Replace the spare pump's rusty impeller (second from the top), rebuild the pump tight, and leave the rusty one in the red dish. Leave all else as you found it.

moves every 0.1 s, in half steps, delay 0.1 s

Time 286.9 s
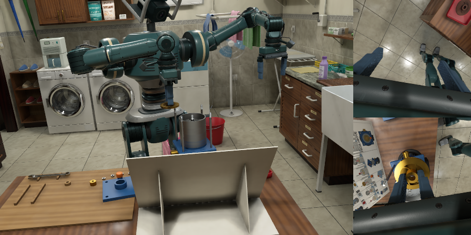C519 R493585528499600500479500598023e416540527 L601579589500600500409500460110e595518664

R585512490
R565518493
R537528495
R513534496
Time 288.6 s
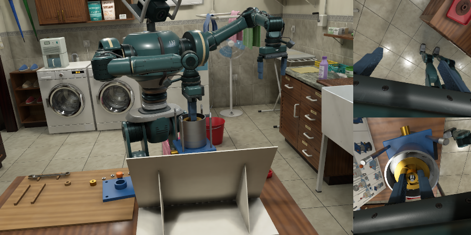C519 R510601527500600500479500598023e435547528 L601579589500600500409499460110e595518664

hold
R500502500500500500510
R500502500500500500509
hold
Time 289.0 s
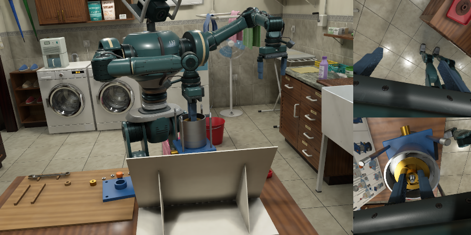C519 R510602526500600500479500598028e435548528 L601579589500600500409499460110e595518664

hold
R499496501
R499476501
R494452500500502500500
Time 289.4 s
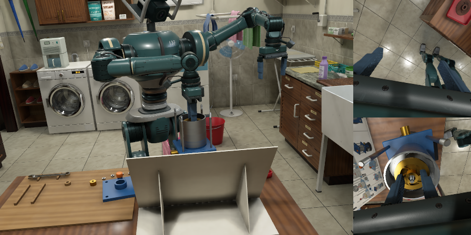C519 R510602527500600500479500598032e435548528 L601579589500600500409499460110e595518664

R470438498500504500500
R439436497500504500500
R412456496500504500500
R397480494500504500500
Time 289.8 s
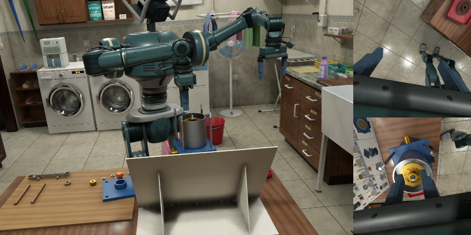C519 R501589526500600500481500598032e429542527 L601579589499600500409499460110e595518664

R391492494500504500500
R390496495501504501500
R391504497501504501500
R393514495499504501500e395510529
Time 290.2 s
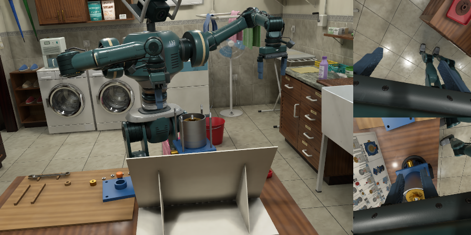C519 R478587525500600500484500599032e406542528 L601579589499600500409499460110e595518664

R395532495499504501500e399514536
R404548495501504501500e409518541
R412564496501504501500
R419574494501504501500
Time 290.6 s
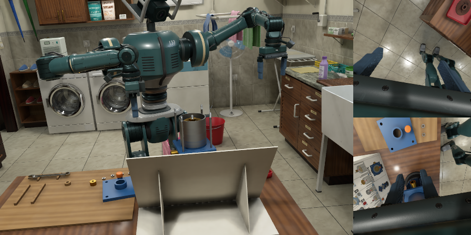C519 R456595524500600500488500599032e384545536 L601579589499600500409499460110e595518664

R427578496500504500500
R429580496500504500500
R429582496500504500500
R429582496500504500500
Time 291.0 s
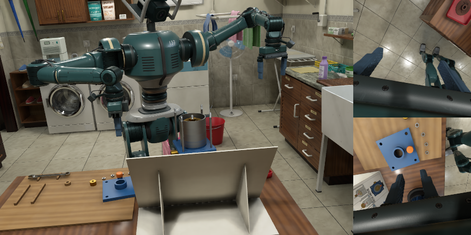C519 R439612524500600500490500600032e370552546 L601579589499600500409499460110e595518664

R428582497500506500500
R429582496
R429580496499504501500
R429580496499504501500
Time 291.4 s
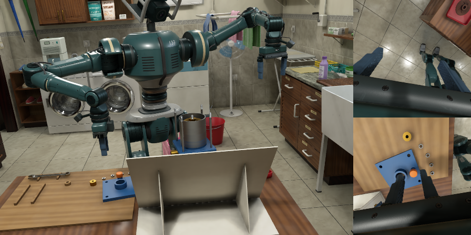C519 R424630523500600500493500600032e360555556 L601579589500600500409499460110e595518664

R432580496500504500500
R441576496500504500500
R462564498
R487546498
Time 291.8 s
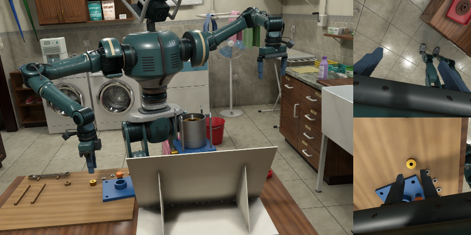C519 R410647523500600500496500600032e357556561 L601579589500600500409499460110e595518664

R500524500
hold
hold
hold
hold
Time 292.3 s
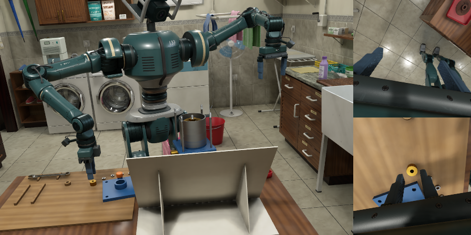C519 R409652523500600500496500600032e358558560 L601579589500600500409499460110e595518664

R500520500
R500538500500502500500
R501540499
R500530500e512506486
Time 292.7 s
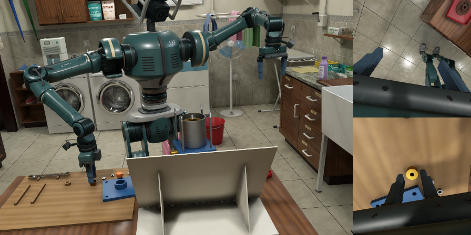C519 R409657523500600500497500600032e359559559 L601579589500600500409500460110e595518664

R500516500
hold
hold
hold
R500500500500500500468
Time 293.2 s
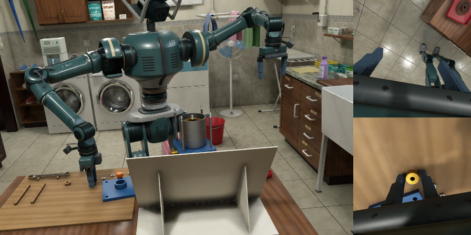C519 R409660523500600500497500600032e360560557 L601579589500600500409500460110e595518664

hold
hold
hold
hold
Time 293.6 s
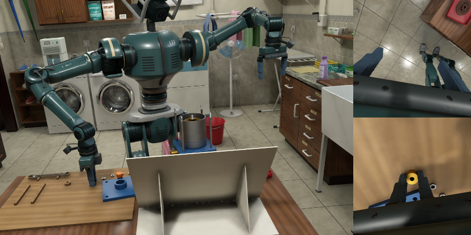C519 R409660523500600500497500600021e360560557 L601579589500600500409499460110e595518664

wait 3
R501476501500488500500
R504450501500474500500
R520430500500460500500
R538418502500452500500
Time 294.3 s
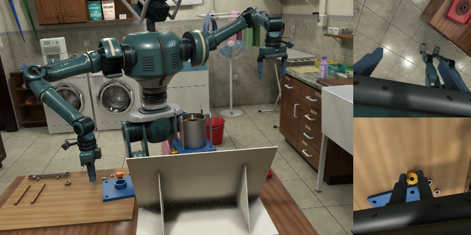C519 R410653523500600500484500599021e359558559 L601579589500600500409499460110e595518664

R552414502500448500500
R562416504500446500500
R566420505501446501500
R565422504501448501500
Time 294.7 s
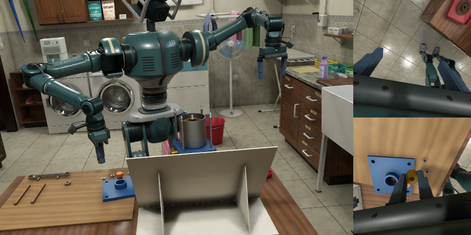C519 R422634523500600500447500585021e359555558 L601579589500600500409500460110e595518664

R564420503500448500500
R565418504500446500500e536482460
R565420504500446500500
R566420503500446500500
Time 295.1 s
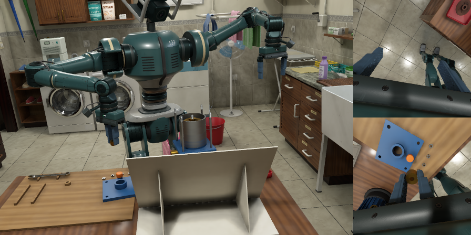C519 R436617524500600500418500557021e365553550 L601579589500600500409500460110e595518664

R565420504500448500500
R566420503500448500500
R566424503501448501500
R572428503501444501500e569466459
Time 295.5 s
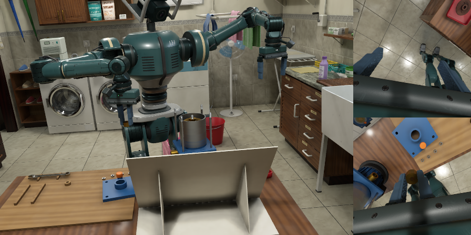C519 R451599524500600500402500520021e376549541 L601579589500600500409500460110e595518664

R582438504500442500500
R592452506500442500500
R596470505500444500500
R603484503501444499500
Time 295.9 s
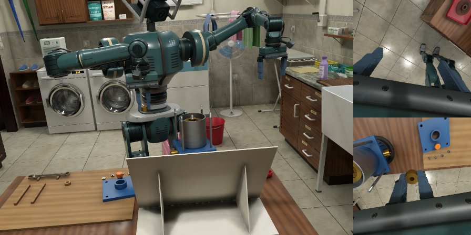C519 R469587525499600500403499477021e393542532 L601579589500600500409500460110e595518664

R605498505500444497500
R605506505499446499500
R602506505499448499500
R602508505500448500500
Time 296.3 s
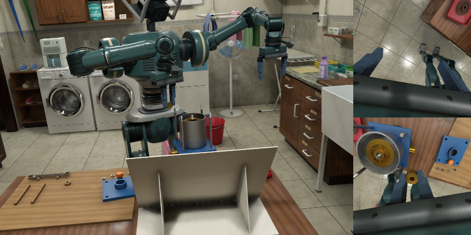C519 R492587526499600500420500440021e415542527 L601579589500600500409500460110e595518664

R589512503499452499500
R569518503500460497500
R538526502500472497500
R513532499499484499500
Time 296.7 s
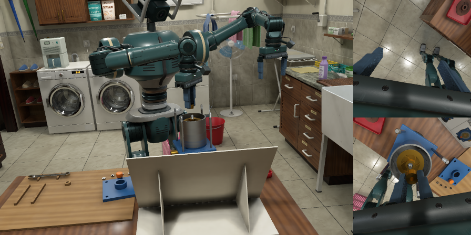C519 R510590527500600501445500417021e434543528 L601579589500600500409500460110e595518664

R500522497
hold
hold
hold
R499506501
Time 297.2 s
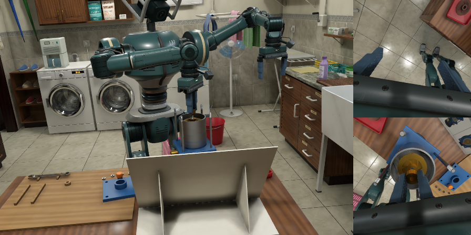C519 R510593526500600500449500414021e435545528 L601579589500600500409499460110e595518664

R497514500
R499516499
R500514500
R501512501
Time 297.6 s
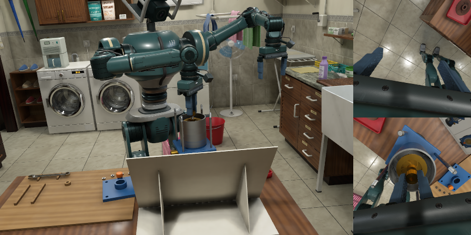C519 R510596526500600500449500414021e435546528 L601579589500600500409499460110e595518664

R500512500
R500508500
hold
hold
R500502500500524500500e500496500
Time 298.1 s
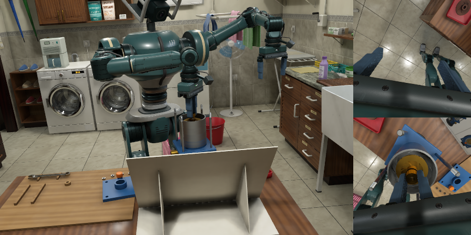C519 R510598527500600500449500414021e435547528 L601579589500600500409499460110e595518664

R500502500500552500500
R500502500500576500500
R500502500501594501500
R500502500501602501500
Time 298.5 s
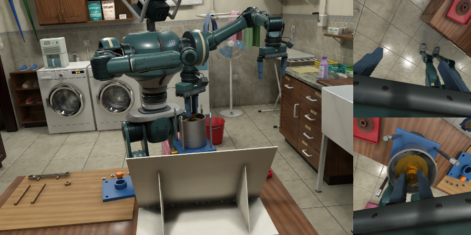C519 R510598527500600500422500437021e435547528 L601579589500600500409500460110e595518664

R500502500500604500500
R500502500501602499500
R500502500503604500500e497496500
R500502500501606501500
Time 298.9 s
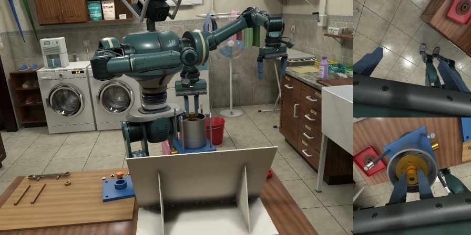C519 R510598527500600500400500508021e435546528 L601579589500600500409499460110e595518664

R500502500500604500500
R499502499500602500500
R499502499501604501500
R499502499501606499500
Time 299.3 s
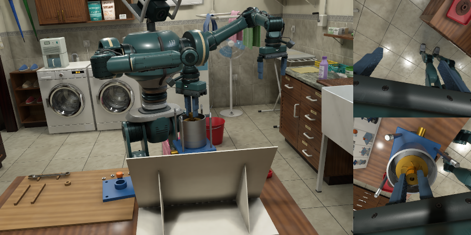C519 R510598527500600500435500576021e435545528 L601579589500600500409499460110e595518664

R500502500501606499500
R500502500501604501500
R500502500501604501500
R499502501501604501500e499490501
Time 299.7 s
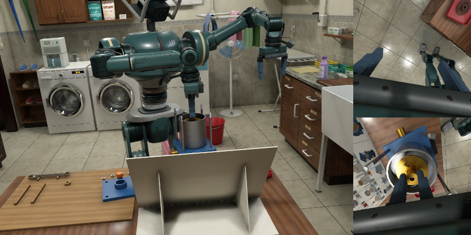C519 R510598526500600499508501600021e435545528 L601579589500600500409500460110e595518664

R499502501503604500500
R499502501503602500500
R499502501503602500500
R499502501503604500500
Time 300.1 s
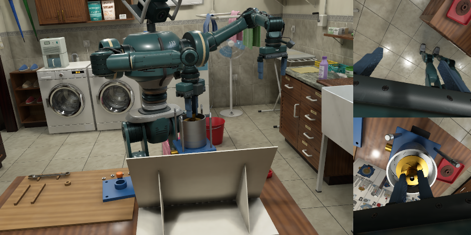C519 R510598526500600499576500565021e435543528 L601579589499600500409499460110e595519664

R499502501503604500500
R499502501503604500500
R499502501503604500500
R500502500501604499500
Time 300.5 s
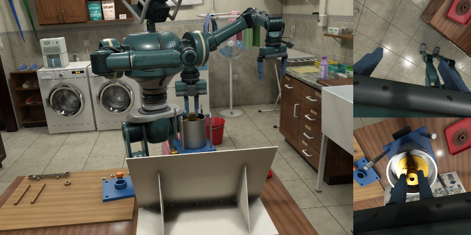C519 R510598526500600499600500493021e435542528 L601579589500600500409499460110e595519664

R501502501501604499500
R501502501503604500500
R501502501503596500500
R501502501501560499500
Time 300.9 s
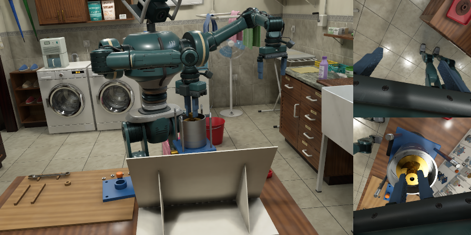C519 R510598526500600499566500425021e435542528 L601579589500600500409500460110e595519664

hold
hold
hold
R501502501500476500510
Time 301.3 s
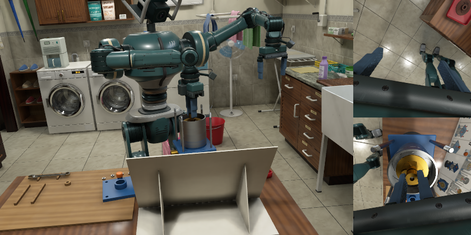C519 R510598526500600499543500410021e435541529 L601579589500600500409500460110e595519664

R501502501500448500500
R500500500501420499500
R499498499501402499500
R500500500500394500500
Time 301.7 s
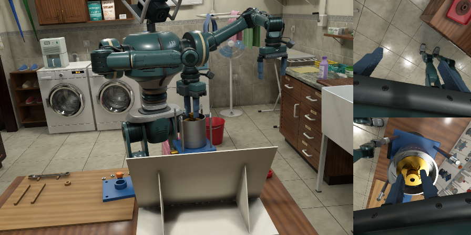C519 R510598527500600500572500430031e435542528 L601579589500600500409499460110e595519664

R501500499499392499500
R501500499499392499500
R500500500500392500500
R499500501500392500500
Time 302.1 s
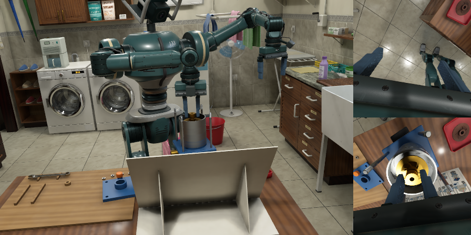C519 R510598526500600500600500504031e435544528 L601579589500600500409499460110e595519664

R500500500500390500500
R500500500499392499500e500496500
R500500500499392499500
R500498500500394500500
